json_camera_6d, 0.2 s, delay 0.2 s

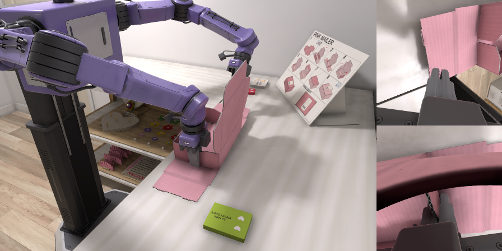R 23 109 848, 7 82 57, -43 54 -72, 6. L 178 -134 1106, -25 96 11, -64 -8 -77, 2. Base. Camera 1336, -3 -87 -50
{"right": {"position": [0.023, 0.109, 0.848], "rotation": [0.898, 0.197, -0.394, -0.434, 0.543, -0.718], "gripper": 0.006}, "left": {"position": [0.178, -0.134, 1.106], "rotation": [0.728, 0.264, -0.633, -0.637, -0.083, -0.767], "gripper": 0.002}, "base": [0.000, 0.000, 0.000]}

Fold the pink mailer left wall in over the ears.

{"right": {"position": [0.022, 0.112, 0.847], "rotation": [0.898, 0.200, -0.393, -0.424, 0.639, -0.642], "gripper": 0.000}, "left": {"position": [0.188, -0.079, 1.125], "rotation": [0.895, 0.199, -0.398, -0.319, -0.337, -0.886], "gripper": 0.006}, "base": [0.000, 0.000, 0.000]}
